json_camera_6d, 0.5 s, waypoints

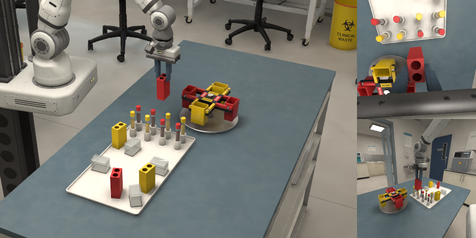R -54 -152 1885, -1 83 56, -91 -25 34, 28. Base. Camera 1093, 3 -85 -53
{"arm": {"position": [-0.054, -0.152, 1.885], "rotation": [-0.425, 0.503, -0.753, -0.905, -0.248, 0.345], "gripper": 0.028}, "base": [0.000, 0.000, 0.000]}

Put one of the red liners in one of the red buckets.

{"arm": {"position": [0.044, -0.198, 2.004], "rotation": [-0.477, 0.520, -0.709, -0.879, -0.273, 0.391], "gripper": 0.000}, "base": [0.000, 0.000, 0.000]}
